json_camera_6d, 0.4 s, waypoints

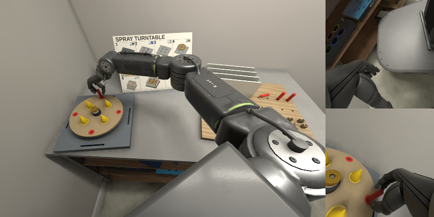R -314 -83 634, -9 62 78, -97 -23 7, 27, tips 12 19 104, 20 59 105, 6 59 105, -9 35 54, -18 33 48. L -250 712 641, -14 90 42, -27 38 -89, 81, tips 13 10 103, 18 -89 104, 3 -90 105, -11 -90 102, -24 -88 86. Base. Head -32 52. Camera 1376, 0 -62 -79
{"right": {"position": [-0.314, -0.083, 0.634], "rotation": [-0.226, 0.748, -0.624, -0.970, -0.235, 0.069], "gripper": 0.027, "thumb": [0.012, 0.019, 0.104], "index": [0.020, 0.059, 0.105], "middle": [0.006, 0.059, 0.105], "ring": [-0.009, 0.035, 0.054], "little": [-0.018, 0.033, 0.048]}, "left": {"position": [-0.250, 0.712, 0.641], "rotation": [0.953, 0.236, -0.188, -0.268, 0.377, -0.887], "gripper": 0.081, "thumb": [0.013, 0.010, 0.103], "index": [0.018, -0.089, 0.104], "middle": [0.003, -0.090, 0.105], "ring": [-0.011, -0.090, 0.102], "little": [-0.024, -0.088, 0.086]}, "base": [0.000, 0.000, 0.000], "head": [-0.562, 0.903]}

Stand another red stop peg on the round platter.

{"right": {"position": [-0.273, -0.110, 0.601], "rotation": [-0.310, 0.729, -0.610, -0.946, -0.303, 0.118], "gripper": 0.027, "thumb": [0.012, 0.019, 0.104], "index": [0.020, 0.058, 0.105], "middle": [0.006, 0.059, 0.105], "ring": [-0.009, 0.034, 0.055], "little": [-0.018, 0.033, 0.049]}, "left": {"position": [-0.250, 0.712, 0.641], "rotation": [0.953, 0.236, -0.188, -0.268, 0.376, -0.887], "gripper": 0.081, "thumb": [0.013, 0.010, 0.103], "index": [0.018, -0.089, 0.104], "middle": [0.003, -0.090, 0.105], "ring": [-0.011, -0.090, 0.102], "little": [-0.024, -0.088, 0.086]}, "base": [0.000, 0.000, 0.000], "head": [-0.561, 0.903]}
